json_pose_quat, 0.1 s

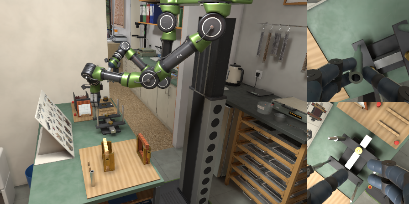R 431 -332 1184, 25 0 -97, -74 -64 -20, 26, tips 0 -22 145, 12 21 146, -12 21 147. L 551 -186 1073, 1 4 -100, -50 -87 -4, 7, tips 0 13 145, 12 -10 147, -12 -11 147. Base. Camera 723 1063 1605, -37 -85 -38, -92 39 4
{"right": {"position": [0.431, -0.332, 1.184], "rotation": [0.054, -0.899, 0.418, -0.116], "gripper": 0.026, "thumb": [0.000, -0.022, 0.145], "index": [0.012, 0.021, 0.146], "middle": [-0.012, 0.021, 0.147]}, "left": {"position": [0.551, -0.186, 1.073], "rotation": [0.020, -0.966, 0.257, 0.002], "gripper": 0.007, "thumb": [0.000, 0.013, 0.145], "index": [0.012, -0.010, 0.147], "middle": [-0.012, -0.011, 0.147]}, "base": [0.000, 0.000, 0.000]}

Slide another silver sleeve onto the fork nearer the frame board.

{"right": {"thumb": [0.000, -0.021, 0.145]}, "left": {"position": [0.551, -0.186, 1.027], "rotation": [0.020, -0.966, 0.257, 0.000], "gripper": 0.000, "thumb": [0.000, 0.007, 0.143], "index": [0.012, -0.005, 0.144], "middle": [-0.012, -0.005, 0.145]}}
